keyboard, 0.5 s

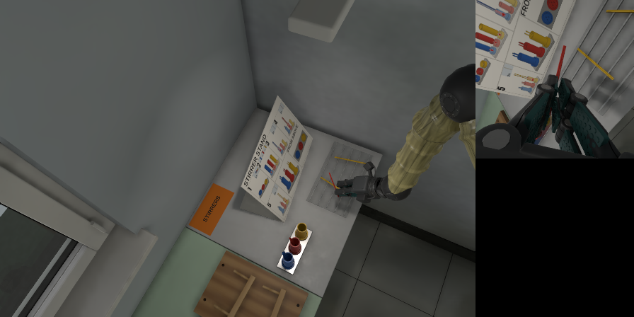R 203 1291 514, -59 75 30, 74 65 -17, 5. Base. Camera 1467, -12 88 45, 99 13 0

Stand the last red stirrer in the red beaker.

> a58 r40 s77 k22 e29 j12 x5
